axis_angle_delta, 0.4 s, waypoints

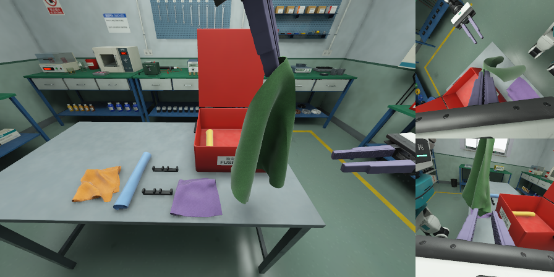R 410 -345 1063, 17 95 -26, 98 -18 0, 34. L 434 -116 1275, 8 -49 -87, -79 51 -35, 2. Base. Head 0 36. Camera 157 0 1317, 81 0 -59, 0 -100 0

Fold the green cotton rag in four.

right position: -0.1 -0.1 0.0
left position: -0.4 0.0 0.0; rotation: 0.25 -0.39 -0.89 17.0; gripper: 0.0
base: 0.0 0.0 0.0
head: 0.0 0.1
